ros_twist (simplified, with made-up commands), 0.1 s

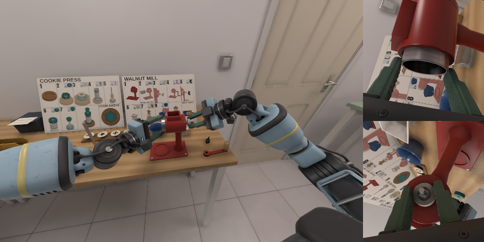R 583 -209 152, 54 61 -57, -79 15 -59, 29. L 608 -83 149, 56 -83 -8, -12 1 -99, 58. Base. Camera 204 -29 434, 78 -28 -55, -34 -94 0

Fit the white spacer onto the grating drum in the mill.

right_twist: {linear: {x: 0.010, y: 0.033, z: 0.001}, angular: {x: 0.00, y: 0.00, z: 0.00}}
right_gripper: {position: 0.000}
left_twist: {linear: {x: 0.000, y: 0.000, z: 0.000}, angular: {x: 0.00, y: 0.00, z: 0.00}}
left_gripper: {position: 0.048}
cmd_vel: {linear: {x: 0.000, y: 0.000}, angular: {z: 0.00}}
